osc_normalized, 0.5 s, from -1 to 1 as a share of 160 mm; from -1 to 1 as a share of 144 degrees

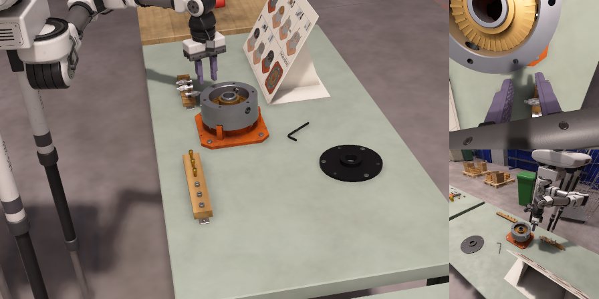R 615 198 125, 0 -1 -100, -88 -47 0, 31. Base. Camera 752 -1475 976, -5 83 -55, 100 2 -6

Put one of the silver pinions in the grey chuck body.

[-0.308, 0.376, -0.171, 0.002, 0.001, 0.326, 0.44, 0.000, 0.000, 0.000]
